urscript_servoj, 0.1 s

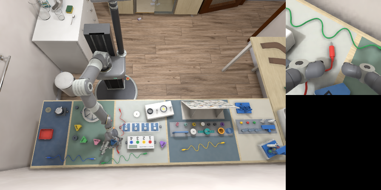R joints 12 53 16 113 1 -39 74, 734 70 839, 75 20 -63, 38 -91 17, 24, tips 0 -25 158, 30 125 157, 0 23 160, -30 124 158. Torso joints 789. Base. Camera 767 264 2279, -33 5 -94, 6 100 3
servoj([0.2142, 0.9291, 0.2778, 1.9801, 0.0193, -0.6851, 1.2931])
rq_move(215)
set_thumb([0.000, -0.025, 0.158])
set_index([0.030, 0.125, 0.157])
set_middle([0.000, 0.023, 0.160])
set_ring([-0.030, 0.124, 0.158])
set_torso([0.789])
set_base([0.000, 0.000, 0.0000])

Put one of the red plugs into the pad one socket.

servoj([0.1993, 0.9437, 0.2718, 1.9514, 0.0338, -0.6723, 1.2876])
rq_move(214)
set_ring([-0.030, 0.125, 0.157])
set_base([0.000, 0.000, 0.0002])
